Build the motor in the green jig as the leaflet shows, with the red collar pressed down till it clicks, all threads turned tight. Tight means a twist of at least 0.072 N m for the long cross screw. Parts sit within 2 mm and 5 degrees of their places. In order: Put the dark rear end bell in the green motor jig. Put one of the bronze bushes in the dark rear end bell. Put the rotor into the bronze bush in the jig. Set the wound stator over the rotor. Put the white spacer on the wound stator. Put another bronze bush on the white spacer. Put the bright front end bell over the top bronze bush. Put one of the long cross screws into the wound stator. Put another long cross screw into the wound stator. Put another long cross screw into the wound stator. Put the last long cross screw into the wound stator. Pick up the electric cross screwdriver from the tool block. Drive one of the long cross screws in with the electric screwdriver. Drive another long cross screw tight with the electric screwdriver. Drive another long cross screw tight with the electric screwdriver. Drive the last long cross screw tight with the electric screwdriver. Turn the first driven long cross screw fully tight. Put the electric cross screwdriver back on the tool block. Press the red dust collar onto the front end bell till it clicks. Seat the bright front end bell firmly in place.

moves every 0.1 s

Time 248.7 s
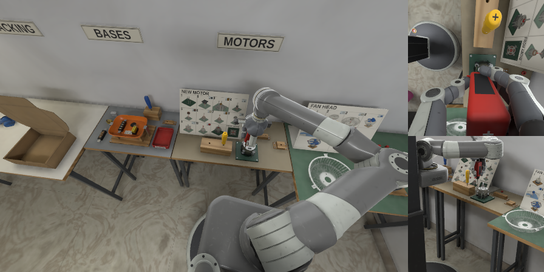C556 R561675364500600503514497599035t500477674i530515675m500536679r470518676e633610296

R500500500
R500500500t500521492m500467489r500496499e500503500
R500502500e500504500
R499503500e500505501
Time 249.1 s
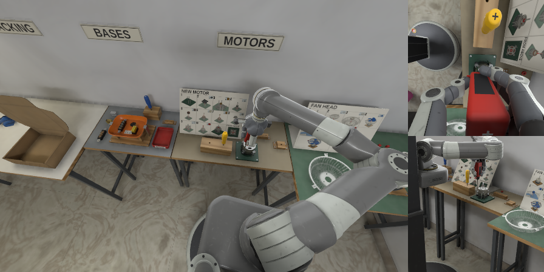C556 R561675365500600503514497599035t500477674i530515675m500536679r470518676e633611296

R500502500
R500503500
R500505499
R500506500
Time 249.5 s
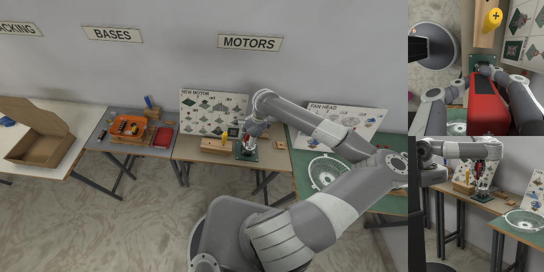C556 R561677365500600503514497599035t500477674i530515675m500536679r470518676e634613297

R500506500
hold
R500506500
hold
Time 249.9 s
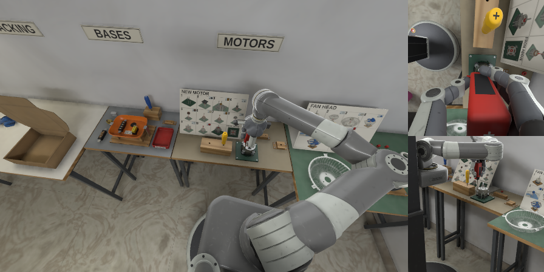C556 R561677365500600503514497599035t500478674i530515675m500536679r470518676e634613297

R500506500
hold
R500506500
hold
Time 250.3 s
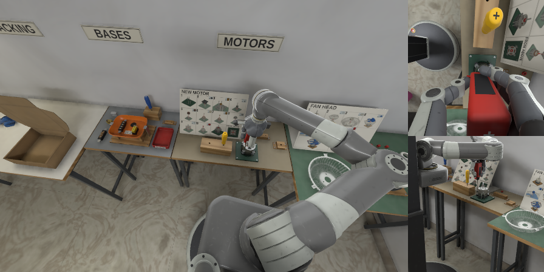C556 R561677365500600503514497599035t500478674i530515675m500536679r470518676e634613297

R500506500
hold
R500506500
hold
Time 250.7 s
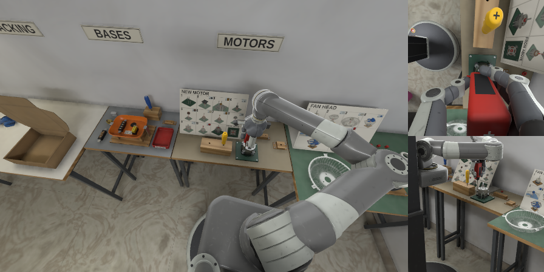C556 R561677365500600503514497599035t500478674i530515675m500536679r470518676e634613297

R500506500
hold
R500506500
hold
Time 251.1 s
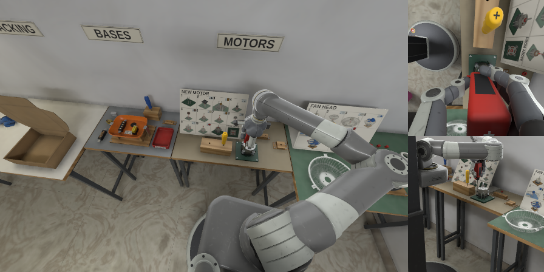C556 R561678365500600503514497599035t500478674i530515675m500536679r470518676e634613297

R500506500
hold
R500506500500499500500t500520492m500466488r500497499
R501504500500495500500
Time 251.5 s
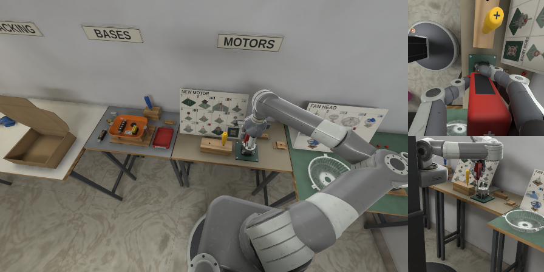C556 R561678365500600503513497599035t500478674i530515675m500536679r470518676e634613297

R501502500500491500500
R500500500500491500500
R500498500500493500500
R500495500500496500500
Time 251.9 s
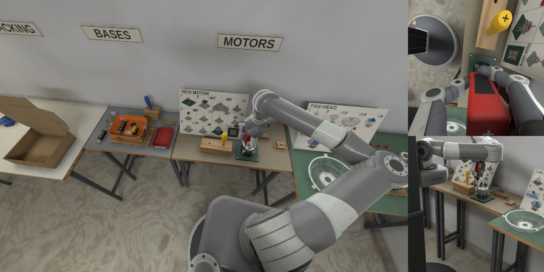C556 R561678365500600503501497600035t500477674i530515675m500536679r470518676e634614296

R500492500e500499500
R500490498500501500500i500500501r500498500
R501490496500502500500
R505484492501503500500
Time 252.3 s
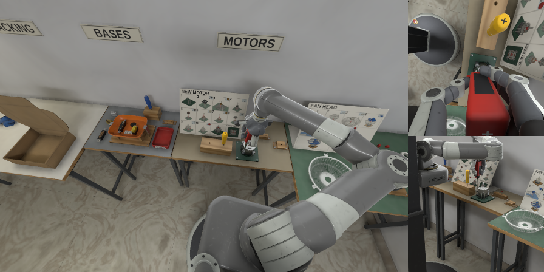C556 R561674364500600503501497600035t500477674i530515676m500536679r470518676e634612295

R510480490501504501500
R518479494500505501500
R522482502500504501500e505493486
R523489515500503500500e502502496
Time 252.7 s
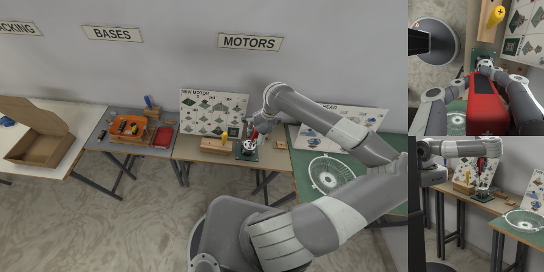C556 R568665362499600504508496600035t500477674i530515676m500536679r470518676e637607288

R522497526500503500500
R520505531500503500500
R516512529500503500500
R511516521501502500500
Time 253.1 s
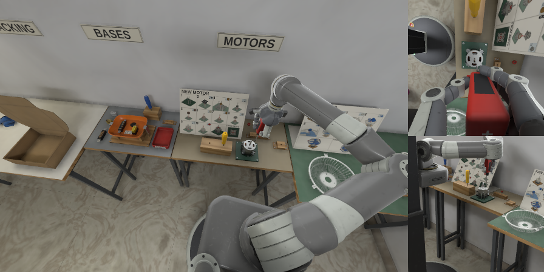C556 R577667374499600503512497599035t500477674i530515676m500536679r470518676e635610292

R507518513e499521505
R503515506501501500500
R500511502
R499505500
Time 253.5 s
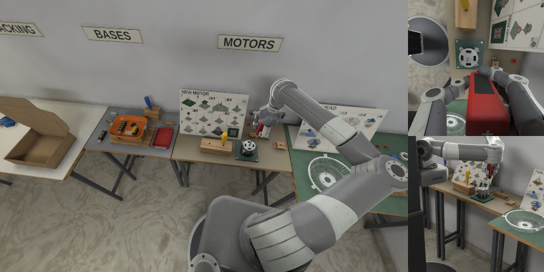C556 R579675378499600504514497599035t500477674i530515676m500536679r470518676e635617294

R499501499
hold
hold
hold
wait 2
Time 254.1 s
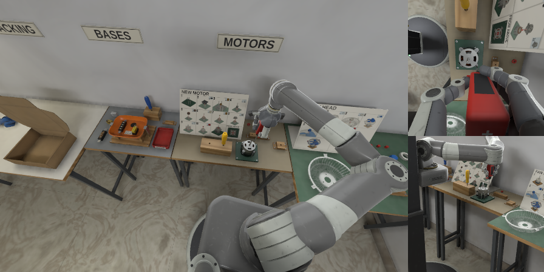C556 R579676378499600504514496599035t500477674i530515676m500536679r470518676e635618294

hold
R500499499
R500501499
R500502499
R500502500
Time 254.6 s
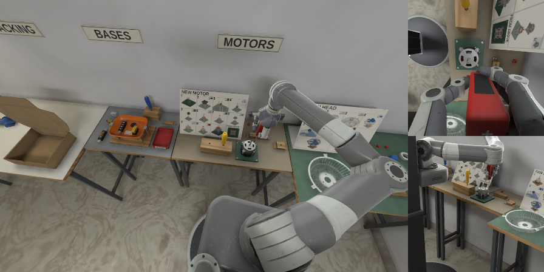C556 R579677377499600504514496599035t500477674i530515676m500536679r470518676e635618293

R500502500
R500503500
R500504500
R500505500
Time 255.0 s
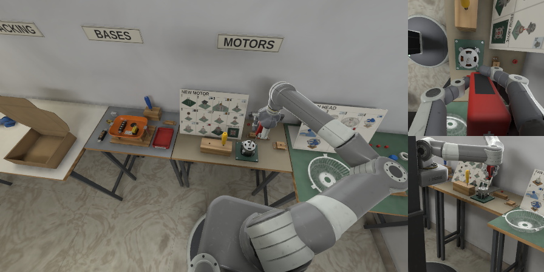C556 R579677378499600504514496599035t500477674i530515676m500536679r470518676e635619294

Rt500519493i500499499m500465487
R500505500
hold
hold
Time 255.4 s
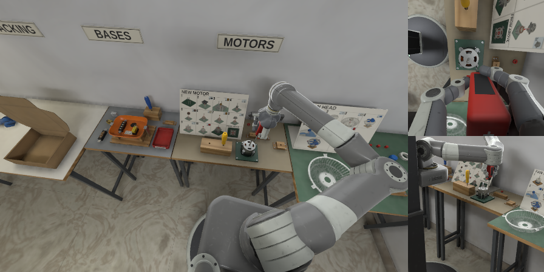C556 R579677378499600504514496599035t500477674i530515675m500536679r470518676e635619294

R500505500
hold
R500505500
hold
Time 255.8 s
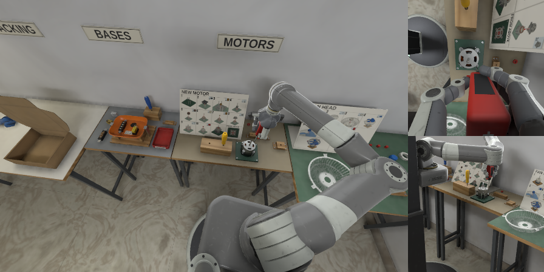C556 R579677378499600504514496599035t500477674i530515675m500536679r470518676e635619294

R500506500
hold
hold
hold
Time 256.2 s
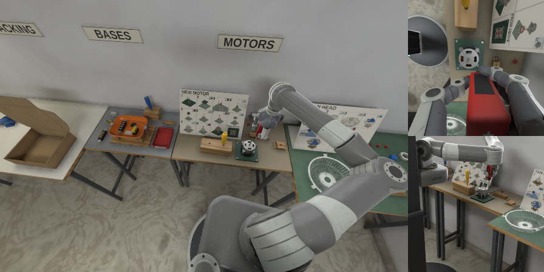C556 R579678378499600504514496599035t500477674i530515675m500536679r470518676e635619294

hold
hold
hold
hold
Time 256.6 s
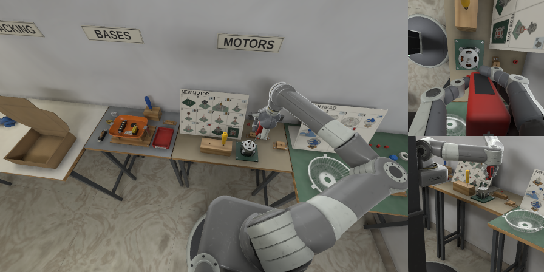C556 R579678377499600504514496599035t500477674i530515675m500536679r470518676e635619294

R500505501
hold
R500505500
R500506500
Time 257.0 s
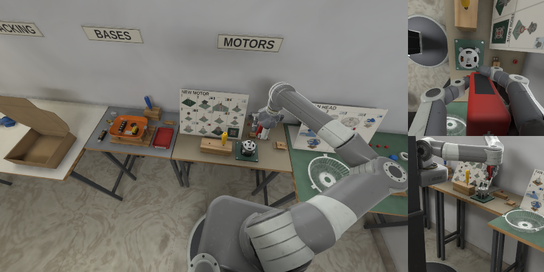C556 R579678378499600504514496599035t500477674i530515675m500536679r470518676e635619294

hold
hold
hold
hold
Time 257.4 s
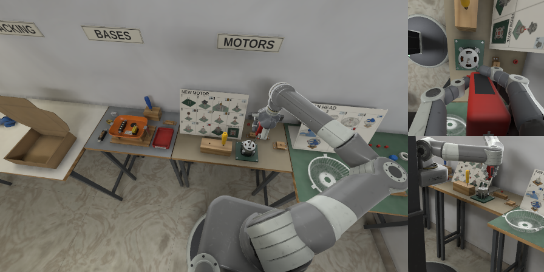C556 R579678378499600504514496599035t500477674i530515675m500536679r470518676e635619294

hold
hold
hold
hold
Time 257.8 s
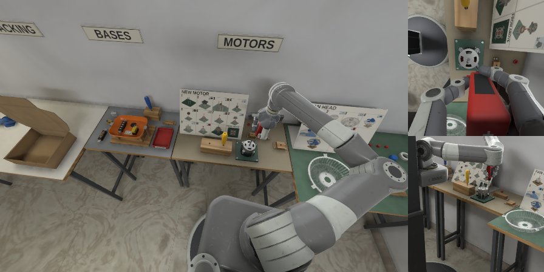C556 R579678378499600504514496599035t500477674i530515675m500536679r470518676e635619294

R500505500i500501500r500499500
hold
hold
hold
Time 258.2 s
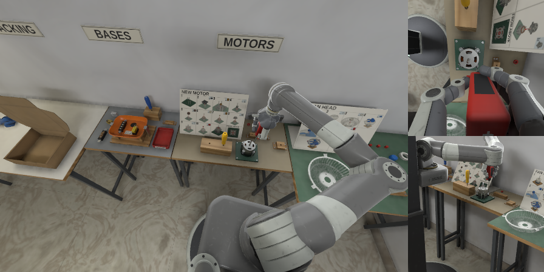C556 R579678377499600504513496599035t500477674i530515675m500536679r470518676e635619294

R500505501
hold
hold
hold
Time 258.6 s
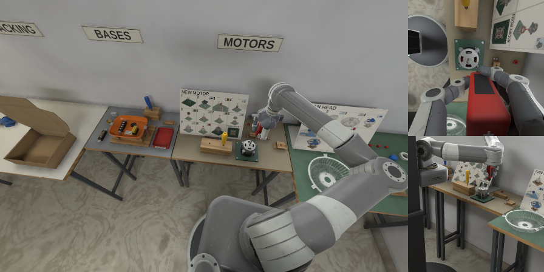C556 R579678378499600504513496599035t500477674i530515675m500536679r470518676e635619294

R500505500
hold
hold
hold
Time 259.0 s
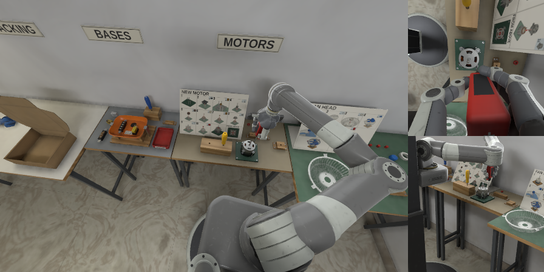C556 R579679378499600504512496599035t500477674i530514675m500536679r470518677e635620294

hold
hold
hold
R501504500500497500500
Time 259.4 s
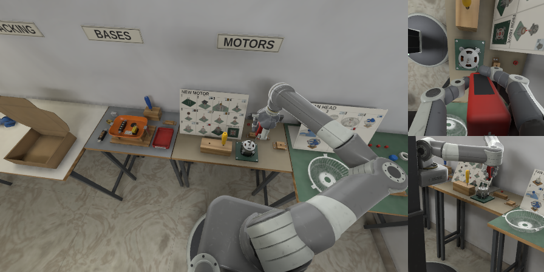C556 R579679378499600504512496599035t500477674i530514675m500536679r470518677e635620294

R501503500500491500500e499511501
R501502501500490500500
R500501501500492500500
R500499500500495500500
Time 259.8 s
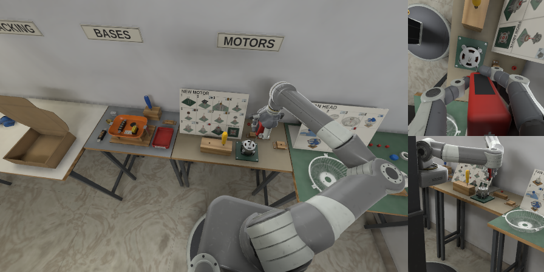C556 R579677377498600504497496600035t500477674i530515675m500536679r470517676e635622294

R500496500
R501493500
R500491500
R499490499501501500500
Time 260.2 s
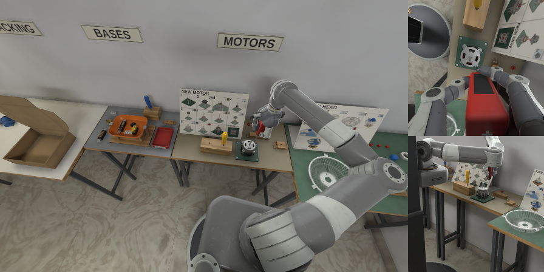C556 R579675377498600504496496600035t500477675i530515675m500536679r470517676e635620293

R499487497500502500500
R499481492500504500500e503484494
R498478485501506500500e503481491
R496486476500507500500e506483484
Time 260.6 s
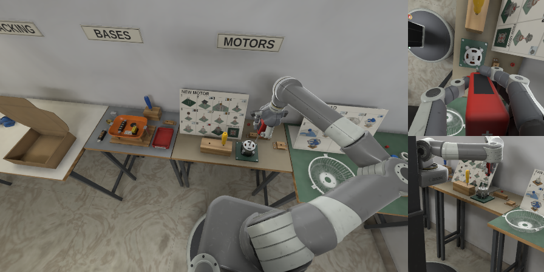C556 R578667373499600505503495600035t500477675i530515675m500536679r470517676e636613291

R496496472500507500500e507491481
R496507475500507499500
R497517480500506500500
R498517488
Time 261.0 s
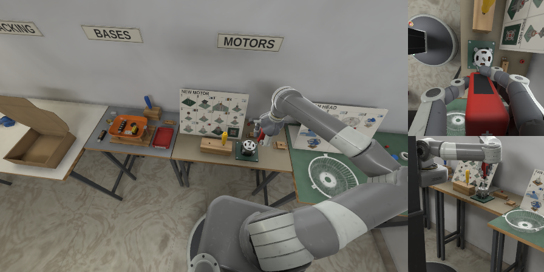C556 R576672362499600505513495599035t500477675i530515675m500535679r470517676e639613283

R499511494500502500500
R499505498i500502501
hold
hold
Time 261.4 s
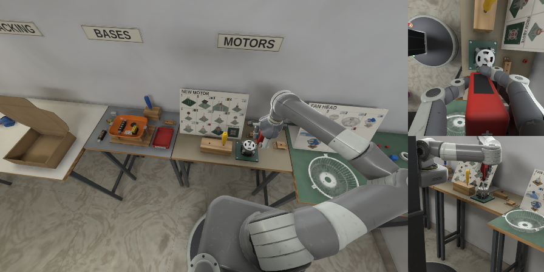C556 R576675362500600505514495599035t500477675i530515676m500535679r470517676e639614282

hold
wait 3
R499501499
R497502499
hold
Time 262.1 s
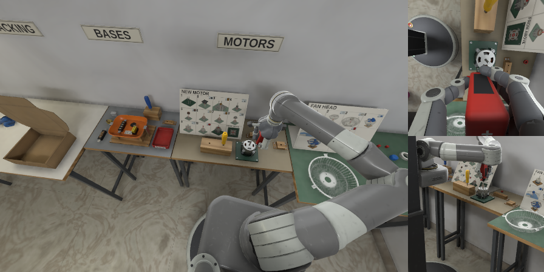C556 R575675361500600505514495599035t500477675i530516676m500535679r470517676e639615282

hold
R500500499
R500502499
R500503500
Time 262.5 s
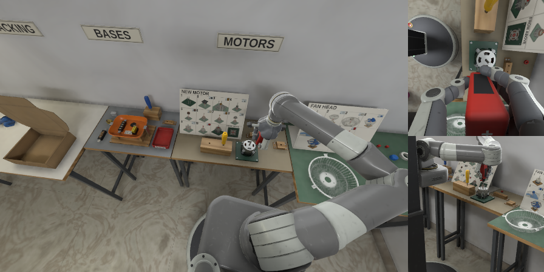C556 R575676361500600505514495599035t500477675i530516676m500535679r470517676e639615282

R500503500
R500503500e500507501
R500505500
R500505500
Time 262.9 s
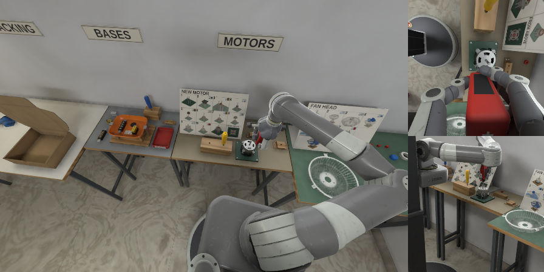C556 R576677362500600506514494599035t500477674i530516676m500535679r470517676e639617283

R500506500
hold
R500506500
hold
